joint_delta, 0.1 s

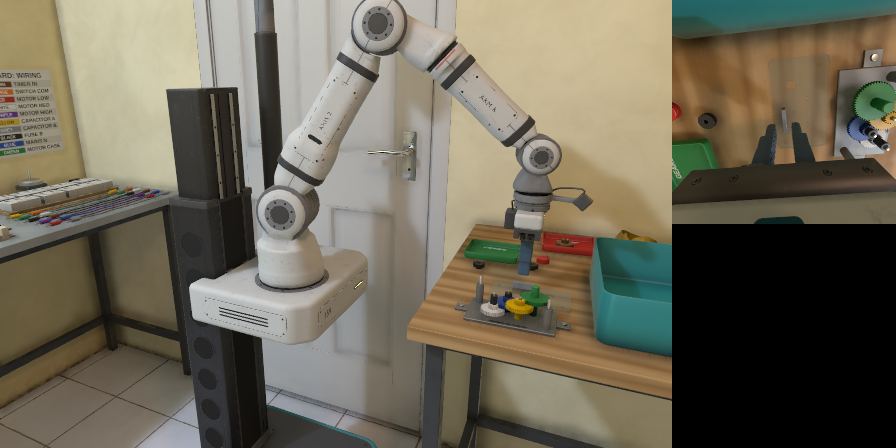R joints -14 24 110 1 46 13, 530 123 872, -1 1 -100, 1 -100 -1, 20. Torso joints 405. Base. Camera 594 -821 1236, -44 85 -29, 89 45 -2

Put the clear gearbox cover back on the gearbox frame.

R501512501500488503496 B500500500
